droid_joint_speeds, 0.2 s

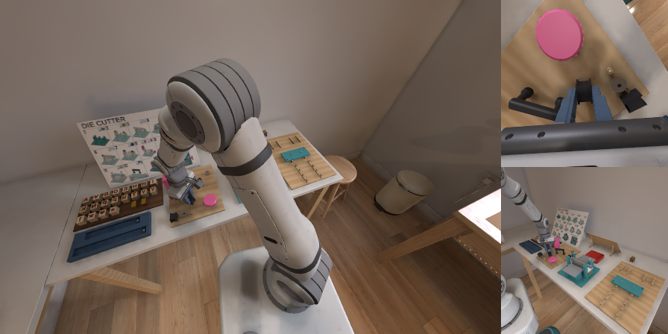R joints -43 26 116 0 38 -20, 404 315 50, 0 0 -100, -89 45 0, 22. Torso joints 428. Base. Camera 1 136 657, 65 -13 -75, -19 -98 0

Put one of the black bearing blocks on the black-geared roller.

[0.16, -0.35, 0.01, 0.00, 0.33, 0.16, 1.00, 0.000, 0.000, 0.000, 0.00]
